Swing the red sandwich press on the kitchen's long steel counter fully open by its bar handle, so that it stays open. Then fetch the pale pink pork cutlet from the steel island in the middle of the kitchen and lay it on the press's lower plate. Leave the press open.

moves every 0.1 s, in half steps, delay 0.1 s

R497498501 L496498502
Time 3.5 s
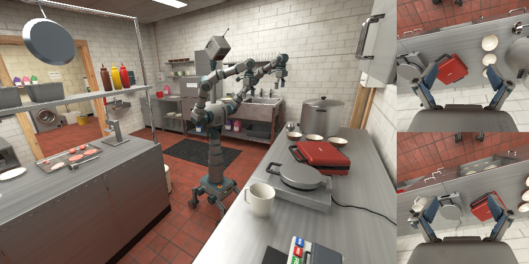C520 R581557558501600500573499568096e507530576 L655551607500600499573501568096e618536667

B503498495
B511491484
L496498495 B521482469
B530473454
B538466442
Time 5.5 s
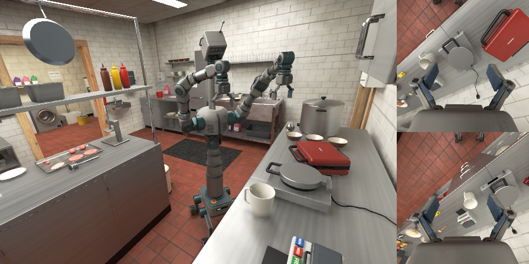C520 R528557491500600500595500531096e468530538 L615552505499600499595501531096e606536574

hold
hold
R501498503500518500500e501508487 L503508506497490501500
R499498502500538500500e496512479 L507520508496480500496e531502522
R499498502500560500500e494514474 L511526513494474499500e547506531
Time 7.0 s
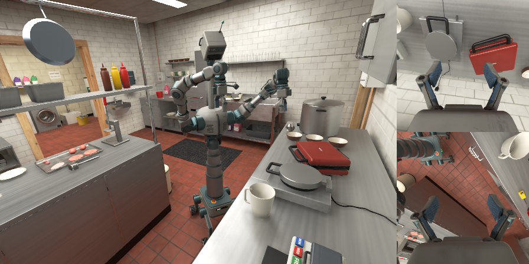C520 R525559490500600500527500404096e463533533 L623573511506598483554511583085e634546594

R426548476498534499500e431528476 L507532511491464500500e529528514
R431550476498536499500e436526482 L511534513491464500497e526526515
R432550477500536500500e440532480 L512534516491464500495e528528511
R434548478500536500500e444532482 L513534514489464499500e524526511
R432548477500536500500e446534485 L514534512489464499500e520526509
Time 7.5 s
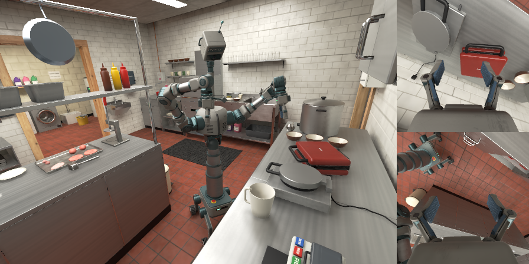C520 R505575482501600500488500401096e443541528 L627584515515596478519519596076e642554599

R432548477500534500500e445542483 L513534514491464500500
R432548477500534500500e448546482 L513536514491464500495e517522507
R432548477500536500500 L513534514491464500500e517522507
R432548477500536500500e456536493 L513534514491464500500e515520506
R435548477499536502500e457542491 L514534515491464500500e515526502
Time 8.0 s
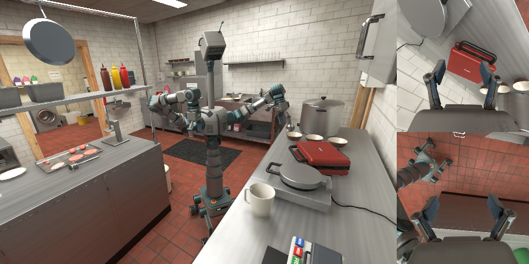C520 R487589475501600500455500410096e427551525 L631595518523594476485528595071e648561603

R435548477499536502500e459550488 L514534515491464500496e516528500
R435548477500536500500e460548493 L514536515491464500500
R432548477500536500500e463538500 L513536514491464500500
R434548478500536500500e466542499 L513534514491464500497
R436548479500534500500e468548496 L514534515491464500495
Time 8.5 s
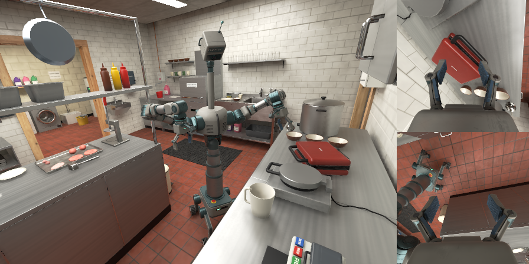C520 R469603468501600500427501431096e414564525 L635605521532592478454536581065e652567605

R434550478501534503500 L514536515491462500500
R435548477499536502500 L514534515489462499500
R435548477500536500500 L514536515491464500500
R434546478500536500500e478540501 L514534515491464500495
R435548477499536502500e482540499 L514534515491464500500
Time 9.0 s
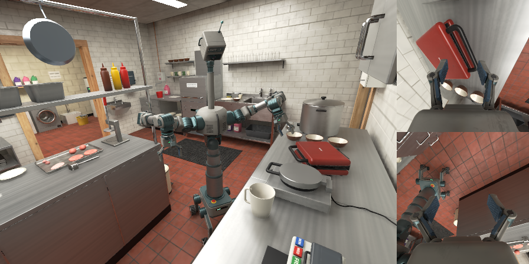C520 R452616462501600500410501456096e405575526 L639615524539590482431542560062e653570606

R437548478499534502500 L514536515491464500500
R446540481499530502500 L514538515491464500500e510522494
R457530487499526502500e492528498 L517540514489464499495e511528493
R476514493 L525558512491468500500
R493504500498504499500 L533576510493472500500
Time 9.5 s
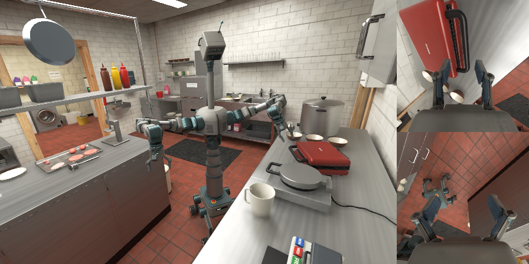C520 R436629456500600501401500487096e400585527 L644627528545588489415547526052e656576605

L534574505496482500500e515544497
R502494504499500502500 L529562502e512540495
L518534501
L506508501498500499497
hold
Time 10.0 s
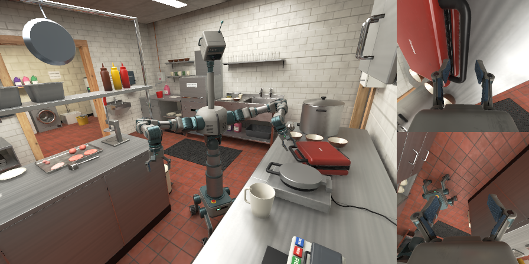C520 R435629455500600500401500488096e399586527 L650643528547588492413547515052e659585605

hold
hold
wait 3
R500494504 L498496503
hold
L500496504
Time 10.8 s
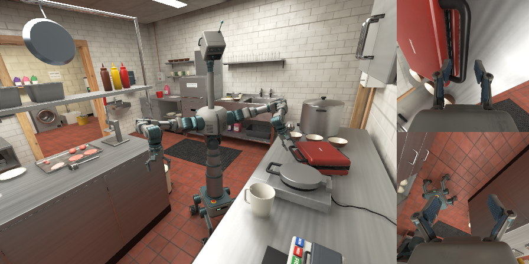C520 R435629456500600500401500487096e399585527 L650643528547588492413547515049e659585605

R501496503
hold
L501500503500500500494
L510516503
L519536506499500502500e507532504
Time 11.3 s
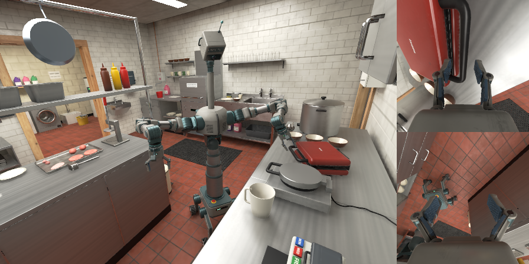C520 R435629456500600500401500487096e399585527 L650643529547588492413547515046e659585605

L526548508e508536507
L528550504e505526503
L524546502500500500500e504524498
L521538500e505530499
L513522501
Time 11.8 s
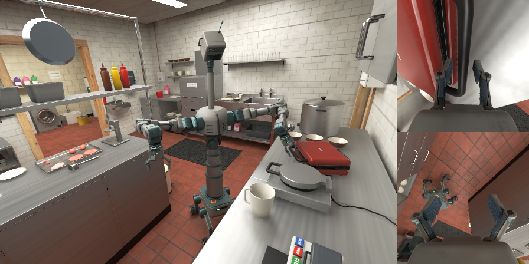C520 R435629456500600500401500487096e399586527 L657657529546588492413547515043e660593607

hold
hold
L499496502500500500460
L499498502500500500460
L499498502500500500460
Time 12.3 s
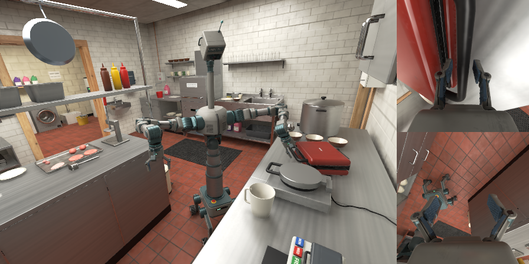C520 R435629456500600500401500487096e399585527 L658659529546588492413547515043e661595607

L501498503500500500468
hold
hold
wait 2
L501482503499500497500
L501466503499500495500
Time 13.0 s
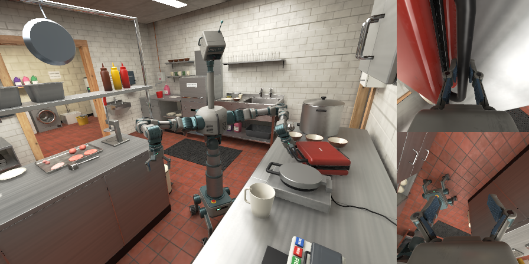C520 R435629456500600500401500487096e399585527 L658659529546588492413547515020e661595607

L506442501498502487500
L512424500497502482500
L520408498495502476500
L530400496494502474500e495470501
L541396493494502474500
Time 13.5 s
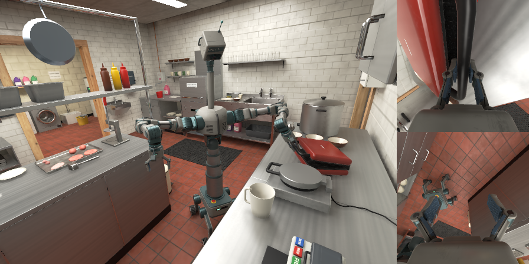C520 R435629456500600500401500487096e399585527 L659647529552585492416553514021e660592608

L549398491494502474500
L559402490493502473500
L564406488494502471500
L571412488495502472500
L576416488495500472500
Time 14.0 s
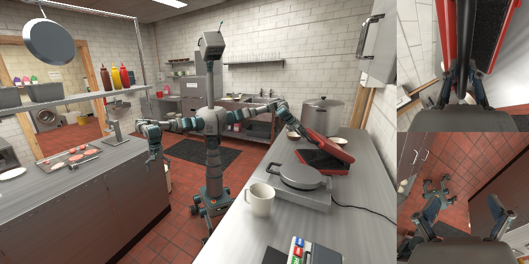C520 R435629456500600500401500487096e400586527 L672618527570570488431571512021e659586609

L580420486494500471500e495480497
L582426485494500471500
L585432484495500472500
L590438484495500472500
L592446484494500471500
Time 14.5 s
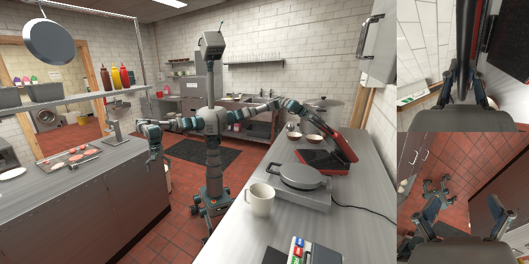C520 R435629456500600500401500487096e400585527 L691600524582555486446583509021e658583609

L593452482494500471500
L595458483493500473500
L596466481494500474500
L596474481494500474500e496498470
L594482480493500473500e495498465
